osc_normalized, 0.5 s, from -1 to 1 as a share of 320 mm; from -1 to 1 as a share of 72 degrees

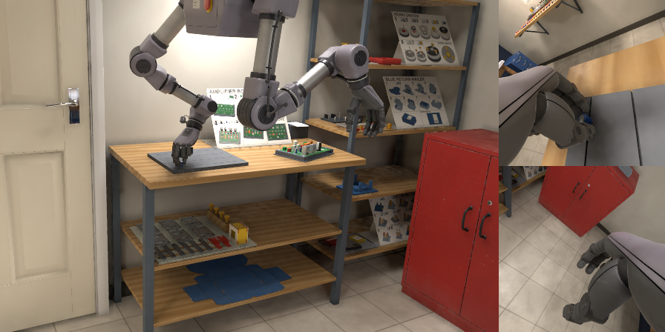R 313 -288 283, -21 -5 -98, 98 0 -21, 60, tips 15 9 125, 24 84 126, 5 84 125, -14 85 122, -36 84 110. L 12 364 36, 0 0 -100, 85 52 -1, 20, tips 15 -29 124, 22 -65 126, 5 -64 125, -11 -40 66, -27 -38 60. Base. Camera -717 -1381 564, 49 83 -27, 87 -50 6

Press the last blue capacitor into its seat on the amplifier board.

[0.000, 0.000, 0.000, 0.000, 0.000, 0.000, -0.25, 0.000, 0.000, 0.000, 0.000, 0.000, 0.000, 0.000, 0.000, 0.000, 0.000, 0.000, 0.000, 0.000, 0.000, 0.000, 0.000, 0.000, 0.000, 0.000, 0.000, 0.000, 0.93, 0.001, -0.024, -0.001, -0.004, 0.038, -0.003, 0.000, 0.029, 0.000, 0.000, 0.000, 0.000, 0.000, 0.000, 0.000, 0.000, 0.000, 0.000]
